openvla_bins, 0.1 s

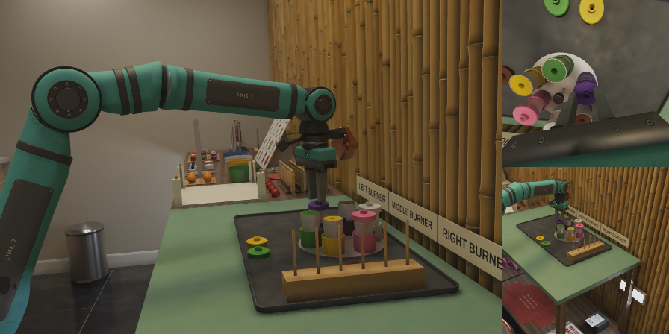R 164 71 1120, 6 99 15, -44 -11 89, 31. Base. Camera 1168, -6 -99 -15

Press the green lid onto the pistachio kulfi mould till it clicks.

114 133 120 128 128 128 71 128 128 128
